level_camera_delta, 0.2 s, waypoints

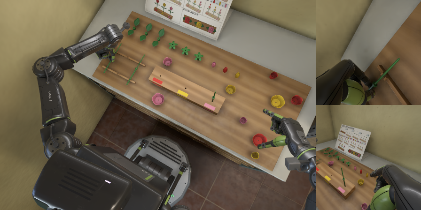R 246 740 76, -50 85 18, 21 -8 97, 72, tips 15 -12 123, 16 105 124, 6 44 74, -10 40 66, -22 39 60. L -377 988 468, -1 92 -39, 85 -20 -48, 0, tips 15 -37 124, 16 -54 126, 6 -44 71, -10 -41 63, -21 -40 57. Base. Camera 1017, -13 97 22, 99 14 0

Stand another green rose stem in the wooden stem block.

R500500500500500500499t500500500i500500500m500500500r500499500l501500500 L500499500t501494498i501505498m500500499r500500499l500500500 B500500500
